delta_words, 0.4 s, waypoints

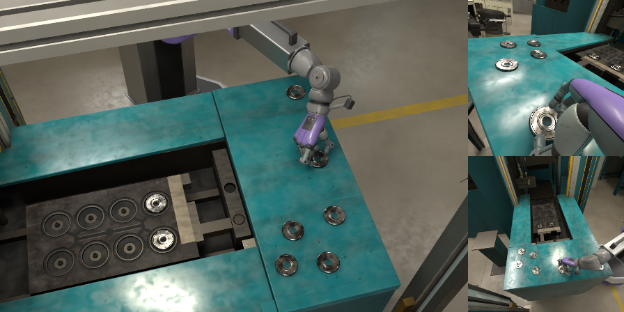R 249 1328 917, 33 90 -30, -71 3 -70, 26, tips 16 15 108, 16 78 106, 6 35 83, -8 30 75, -18 31 67. Base. Camera 1475, 1 82 57, 100 -1 0

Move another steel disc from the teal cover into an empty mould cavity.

R left 39 up 34 near 11 cw 1 close 16t501507499i501494498m500499497r500500496l500500498 B500500500
